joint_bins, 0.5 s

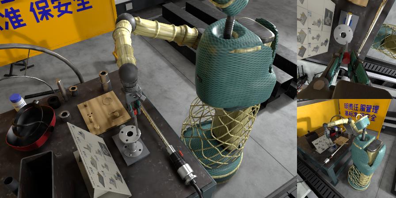R joints 113 11 86 89 113 91 -20, 678 182 372, 0 0 -100, -99 -13 0, 22. Torso joints 607. Base. Camera 852 953 1226, -22 -67 -71, -93 37 -6

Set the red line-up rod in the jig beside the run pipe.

123 128 126 128 127 123 127 0 128 128 128 128
